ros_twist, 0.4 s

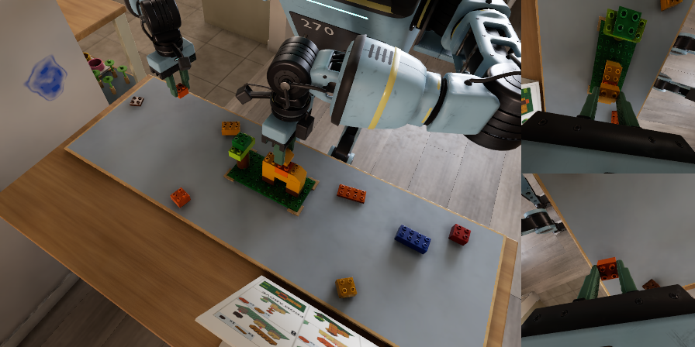R 403 -310 65, -1 0 -100, 98 -19 -1, 30. L 497 66 136, 1 0 -100, -100 -1 -1, 30. Base. Camera 877 240 660, -49 -29 -82, -53 85 1

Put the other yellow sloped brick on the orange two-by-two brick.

right_twist: {linear: {x: 0.000, y: 0.000, z: 0.000}, angular: {x: 0.00, y: 0.00, z: 0.00}}
right_gripper: {position: 0.000}
left_twist: {linear: {x: -0.012, y: 0.016, z: -0.030}, angular: {x: -0.16, y: -0.16, z: 0.02}}
left_gripper: {position: 0.000}
cmd_vel: {linear: {x: 0.000, y: 0.000}, angular: {z: 0.000}}
